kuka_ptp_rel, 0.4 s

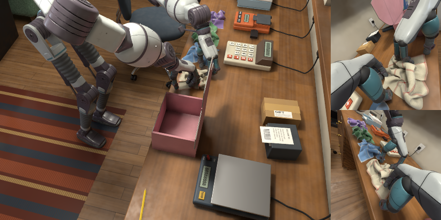R joints -61 145 44 107 36 -19 62, 650 -65 772, 0 -1 -100, 63 78 -1, 44, tips 21 26 153, 30 90 155, 6 90 154. L joints 50 28 -37 102 35 -69 6, 710 76 777, 0 0 -100, -83 55 0, 44, tips 21 -26 153, 30 -90 155, 6 -91 154. Torso joints 476. Base. Camera 1005 -1024 1743, -28 60 -75, 91 42 0

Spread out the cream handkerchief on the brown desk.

R: PTP_REL {A1 -0.48, A2 0.04, A3 0.17, A4 -0.32, A5 -0.28, A6 0.03, A7 0.02}
L: PTP_REL {A1 -0.20, A2 -0.08, A3 -0.09, A4 -0.42, A5 -0.12, A6 0.50, A7 -0.19}
L: GRIP(44.3)
